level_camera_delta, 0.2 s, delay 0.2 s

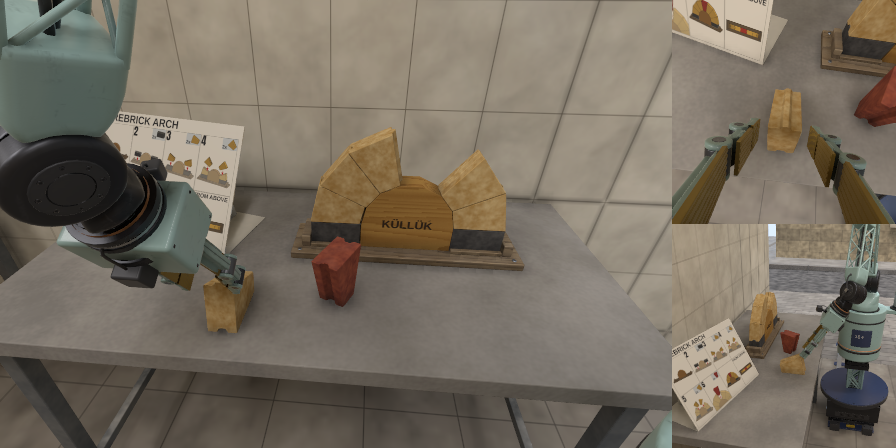R -204 387 451, 5 84 54, 100 0 -9, 71. Camera 514, 0 53 85, 100 0 0

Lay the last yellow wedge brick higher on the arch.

R504553534500500500500
